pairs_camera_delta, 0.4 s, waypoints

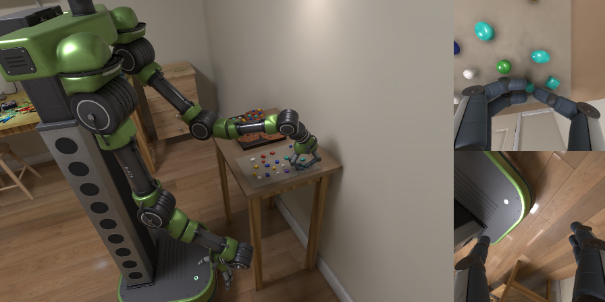R -51 510 1108, -21 77 60, 82 47 -31, 126, tips 0 -75 146, 12 74 147, -12 74 147. L 315 71 1100, 10 81 58, 99 -9 -4, 7, tips 0 13 129, 12 -12 130, -12 -9 130. Base. Camera 1505, -9 -81 -58

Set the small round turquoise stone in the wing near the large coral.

R: position x=+0 y=+0 z=+0 | L: position x=-3 y=-11 z=-7 rotation rx=+0.1 ry=-0.1 rz=+0.2 grip=-2 thumb thumb_x=+0 thumb_y=-1 thumb_z=+0 index index_x=+0 index_y=+0 index_z=+0 middle middle_x=+0 middle_y=+0 middle_z=+0 | base forward=+0 left=+0 turn_left=+0.0
